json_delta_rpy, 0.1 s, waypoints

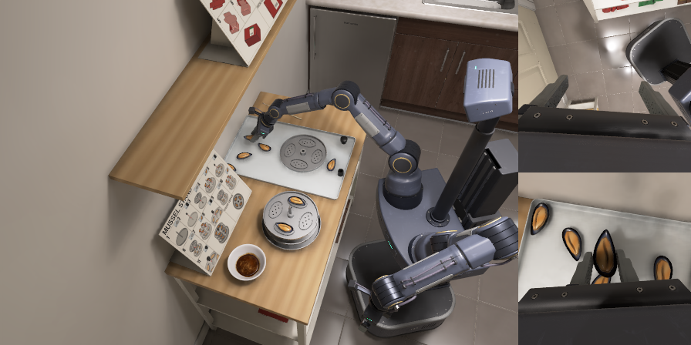R 623 -566 76, 54 -15 -83, -26 -97 0, 36. L 377 343 181, 6 -6 -100, -70 -71 0, 110. Base. Camera 664 682 1503, -2 -59 -81, -98 16 -10

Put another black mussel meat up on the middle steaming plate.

{"right": {"position": {"x": -14.8, "y": 26.7, "z": 5.5}, "rotation": {"roll": 0.1, "pitch": 0.1, "yaw": 4.3}, "grip": 0.29}, "left": {"position": {"x": 0.2, "y": 0.2, "z": -0.1}, "rotation": {"roll": 0.0, "pitch": 0.2, "yaw": 0.6}}, "base": {"forward": -0.1, "left": 0.1, "turn_left": 0.0}}
